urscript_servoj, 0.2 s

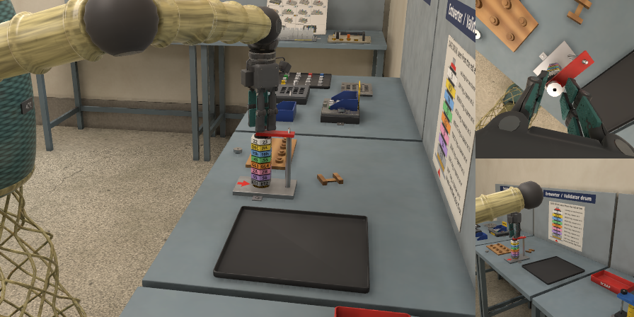R joints 107 21 75 92 105 81 -136, 761 58 183, 0 0 -100, 41 -91 0, 34. Torso joints 658. Base. Camera 799 -1257 591, -7 93 -36, 100 7 -1
servoj([1.8625, 0.3579, 1.3099, 1.6065, 1.8382, 1.4061, -2.3769])
rq_move(178)
set_torso([0.658])
set_base([0.000, 0.000, 0.0000])

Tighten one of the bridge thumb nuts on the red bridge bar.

servoj([1.8501, 0.3586, 1.3260, 1.6047, 1.8239, 1.4243, -2.6260])
rq_move(226)
set_base([0.000, 0.000, 0.0003])
